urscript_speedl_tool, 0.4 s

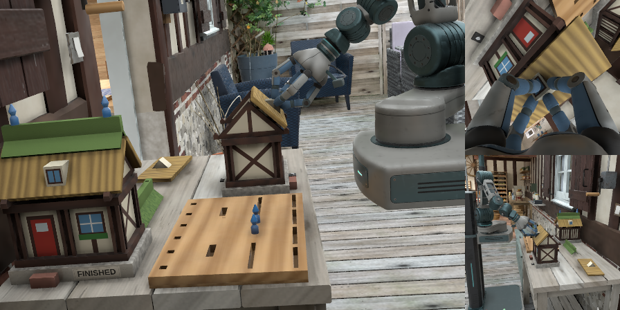R 100 233 1409, -76 65 1, -64 -76 5, 12, tips 0 -18 155, 24 0 158, 0 14 153, -25 0 158. Base. Camera 460, -2 25 97, 100 10 0

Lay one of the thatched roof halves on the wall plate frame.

speedl(in_tool([0.002, -0.007, 0.008, -0.01, -0.09, -0.02]), a=5)
rq_move(255)
set_thumb([0.000, 0.000, 0.000])
set_index([0.000, 0.000, 0.000])
set_middle([0.000, 0.000, 0.000])
set_ring([0.000, 0.000, 0.000])
set_base([0.000, 0.000, 0.000])
